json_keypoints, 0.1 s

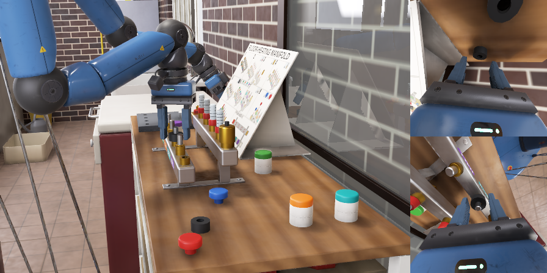R 372 -38 992, 0 0 -100, -93 37 0, 44. L 637 487 947, 54 -20 -82, 34 94 0, 52. Base. Camera 245 -1114 1261, 17 95 -25, 98 -19 -2
{"right": {"points": [372.0, -37.7, 1111.5, 401.7, -49.5, 991.5, 342.0, -26.0, 991.6]}, "left": {"points": [572.2, 510.5, 1045.6, 649.4, 520.7, 947.3, 624.6, 452.6, 947.5]}, "base": [0.0, 0.0, 0.000]}

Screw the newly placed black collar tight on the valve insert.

{"right": {"points": [372.3, -37.5, 1111.2, 403.9, -34.1, 991.2, 340.1, -40.9, 991.3]}, "left": {"points": [572.2, 510.4, 1045.6, 649.4, 520.6, 947.4, 624.6, 452.5, 947.6]}, "base": [0.1, 0.1, 0.000]}
